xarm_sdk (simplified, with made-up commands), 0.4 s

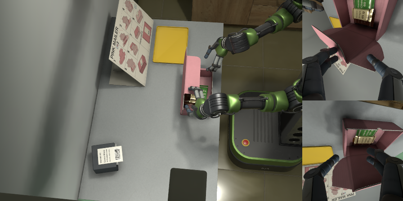R 437 -27 153, 46 26 -85, -24 96 16, 67, tips 0 -42 146, 12 42 147, -12 42 147. L 515 198 204, 44 -67 -59, 23 72 -65, 71, tips 0 44 145, 12 -44 147, -12 -43 146. Base. Camera 518 962 1831, 10 -41 -91, -99 -10 -6
right.set_servo_cartesian([436.6, -27.3, 152.7, 169.1, 30.5, -171.3])
right.set_gripper_position(452)
right.move_thumb(0.0, -42.4, 145.8)
right.move_index(11.5, 41.9, 146.7)
right.move_middle(-11.5, 41.7, 146.7)
left.set_servo_cartesian([515.3, 197.8, 203.8, -132.3, 28.5, -169.9])
left.set_gripper_position(478)
left.move_thumb(0.0, 44.4, 145.5)
left.move_index(11.5, -44.4, 146.5)
left.move_middle(-11.5, -42.8, 146.4)
base.move(0.0, 0.0, 0.0)

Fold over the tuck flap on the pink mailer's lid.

right.set_servo_cartesian([476.4, -63.6, 204.2, 169.2, 40.5, -165.6])
right.set_gripper_position(471)
right.move_thumb(0.0, -44.4, 145.8)
right.move_index(11.5, 42.9, 146.7)
right.move_middle(-11.5, 42.7, 146.7)
left.set_servo_cartesian([515.1, 203.2, 212.9, -153.5, 37.2, -178.4])
left.set_gripper_position(376)
left.move_thumb(0.0, 44.1, 145.8)
left.move_index(11.5, -35.3, 146.7)
left.move_middle(-11.5, -43.2, 146.4)
